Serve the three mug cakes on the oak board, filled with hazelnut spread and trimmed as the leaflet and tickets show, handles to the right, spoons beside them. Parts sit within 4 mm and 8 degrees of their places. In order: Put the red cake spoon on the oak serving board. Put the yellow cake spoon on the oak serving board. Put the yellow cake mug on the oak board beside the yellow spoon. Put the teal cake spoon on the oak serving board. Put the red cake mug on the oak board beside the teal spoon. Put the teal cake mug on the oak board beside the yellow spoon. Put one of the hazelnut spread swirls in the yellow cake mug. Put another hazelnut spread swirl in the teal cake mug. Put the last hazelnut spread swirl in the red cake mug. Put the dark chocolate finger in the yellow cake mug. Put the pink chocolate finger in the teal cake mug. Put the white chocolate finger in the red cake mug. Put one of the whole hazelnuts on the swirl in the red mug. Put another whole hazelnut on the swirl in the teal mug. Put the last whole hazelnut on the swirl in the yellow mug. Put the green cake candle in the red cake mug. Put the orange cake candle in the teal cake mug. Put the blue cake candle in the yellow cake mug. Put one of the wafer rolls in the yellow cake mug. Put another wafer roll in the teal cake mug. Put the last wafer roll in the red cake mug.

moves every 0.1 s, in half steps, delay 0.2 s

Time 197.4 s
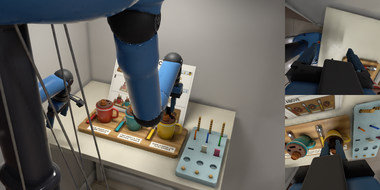C531 R531677515500600500593500464021e506629440 L407689507473596510534500594093e386626431

R500508500
hold
hold
hold
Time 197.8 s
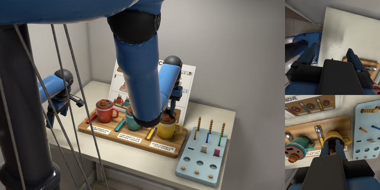C531 R531680515500600500593500464021e505629440 L407689507473596510534500594093e386626431

R500500500500502500514
hold
hold
hold
hold
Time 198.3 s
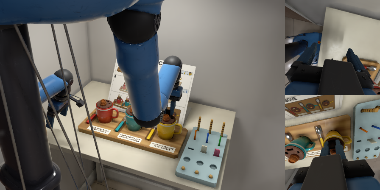C531 R531680515500600500593500464021e505629440 L407689507473596510534500594093e386626431

hold
R500486500
R501466498
R506458495
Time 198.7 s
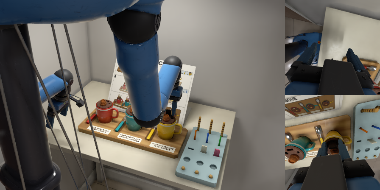C531 R531680515500600500593500464035e505629440 L407689508473596510534500594093e386626431

R518464486
R535480471
R557500455
R572520444
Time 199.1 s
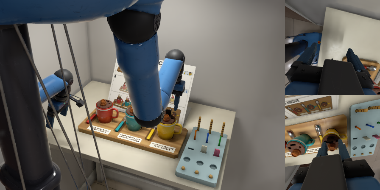C531 R534672513500600500593500464035e506629440 L407689508474596509534500594093e386626431

R575534440
R574542438
R576542439
R576544439
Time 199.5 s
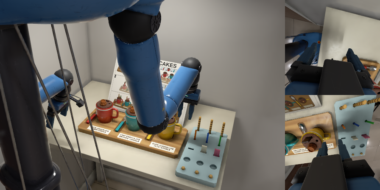C531 R550677500500600500593500464035e509631433 L408689507473596510534500594093e386626431

R575542440
R575542440
R578542440500502500500
R567536447
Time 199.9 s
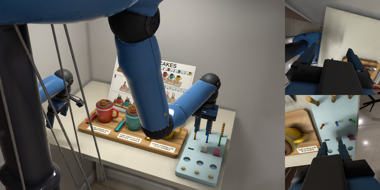C531 R566687487500600500593500464035e512631428 L407689507474596510534500594093e386626431

R551526460
R530516475
hold
hold
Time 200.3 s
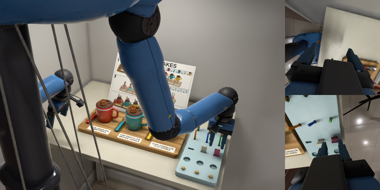C531 R580694476499600500593501463035e517631426 L408689507473596510534500594093e386626431

R500498500
hold
R500508500
R500522500
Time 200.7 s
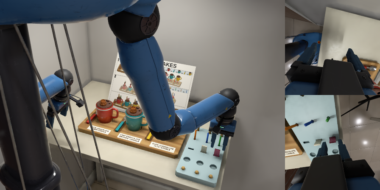C531 R580694476500600500593500463035e518630426 L407689508474596510534500594093e386626431

R500530500
R500530500
R499522502
hold
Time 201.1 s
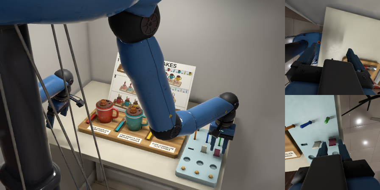C531 R580699476500600500593500463035e518630426 L408689507473596510534500594093e386626431

hold
hold
hold
R500500500500500500483
hold
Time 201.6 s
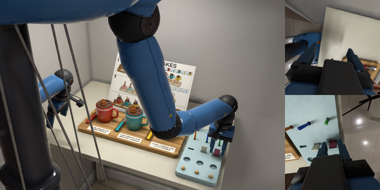C531 R580701476500600500593500463035e519630427 L407689507473596510534500594093e386626431

hold
hold
hold
hold
R498490499
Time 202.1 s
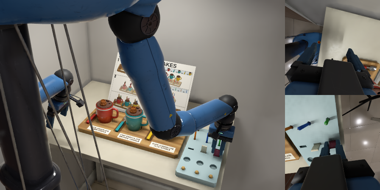C531 R580701476500600500593500463021e519630427 L407689507473596510534500594093e386626431

R498470499
R490454503
R474444509
R454440516
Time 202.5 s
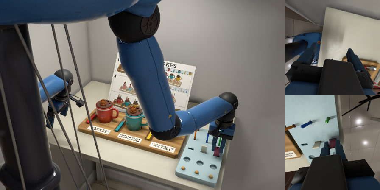C531 R580697476500600500593500463021e518630426 L408689507473596510534500594093e386626431

R430444526
R412452533
R404462537
R403470539
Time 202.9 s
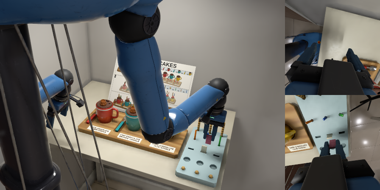C531 R568684480500600500593500463021e512632424 L407689507473596510534500594093e386626431

R402476538
R400478539
R400476539
R400476539
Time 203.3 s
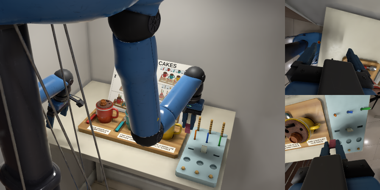C531 R547678489501600500593499463021e505634423 L407689507473596510534500594093e386626431

R403476546
R408480557
R413488566
R418494574500498500500
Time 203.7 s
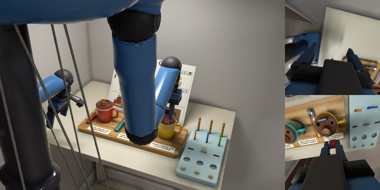C531 R525672498501600500593500463021e501634424 L407689507473596510534500594093e386626431

R423498580
R429502582
R431508583
R437512571
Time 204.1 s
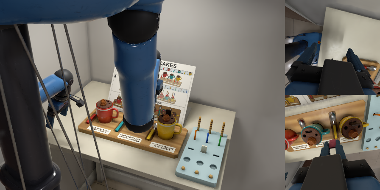C531 R508671514501600499593499464021e498631435 L407689507473596510534500594093e386626431

R451512551
R468510531
R486504512
hold
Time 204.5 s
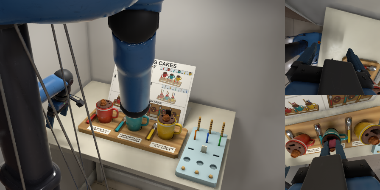C531 R496674528501600499593499464021e495626448 L407689508473596510534500594093e386626431

hold
hold
hold
R500504500500498500500
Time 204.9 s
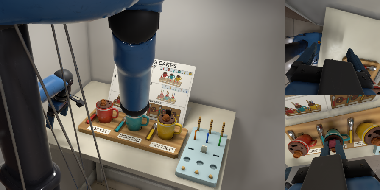C531 R495674528500600500593500464021e495625449 L407689507473596510534500594093e386626431

R500508500
R500510500
R500512500
R500516500
R500518500
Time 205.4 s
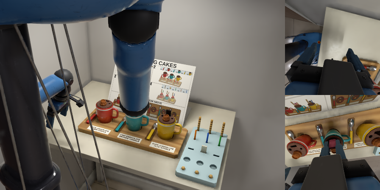C531 R495676529500600500593500464021e495625449 L407689508473596510534500594093e386626431

R500514500
R500508500
R500504500
hold
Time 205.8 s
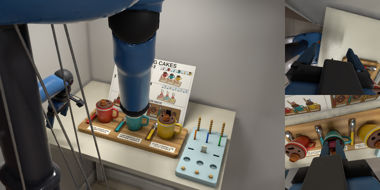C531 R495679529500600500593500464021e495626449 L407689507473596510534500594093e386626431

hold
R500502500500500500514
hold
hold
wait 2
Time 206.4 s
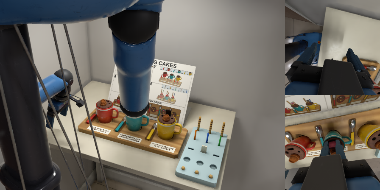C531 R495680529500600500593500464021e495626449 L407689507473596510534500594093e386626431

hold
R500486500
R501466498
R507460493
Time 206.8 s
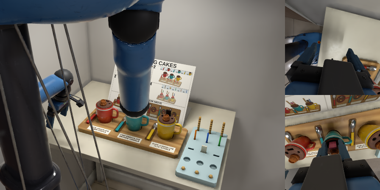C531 R495680529500600500593500464035e495626449 L407689508473596510534500594093e386626431

R520466485
R543480471
R567494457
R583502446
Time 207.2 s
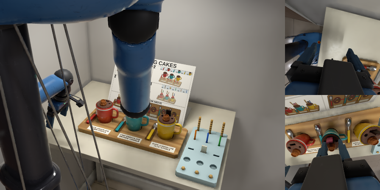C531 R498672526500600500594500465035e495626448 L407689508474596509534500594093e386626431

R588502442
R589502441
R590502444
R590506444498502499500
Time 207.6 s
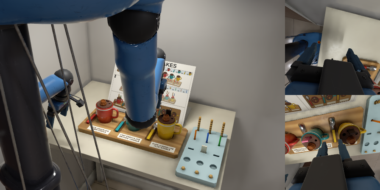C531 R517672515500600500593500464035e500630439 L408689507473596510534500594093e386626431

R588514442
R587524444
R584534445
R580544447
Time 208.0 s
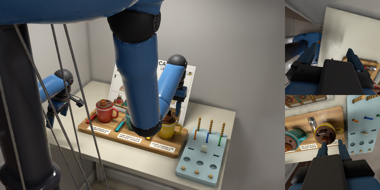C531 R536674502500600500593500464035e504632431 L407689508474596510534500594093e386626431

R577552447
R574554448
R574554448500502500500
R566548456
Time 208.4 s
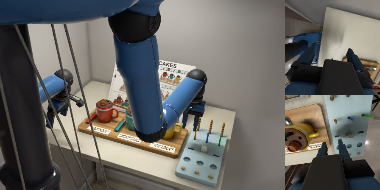C531 R554685490500600500593500464035e507633426 L407689507474596510534500594093e386626431

R550534467
R532520479
R513508492
hold
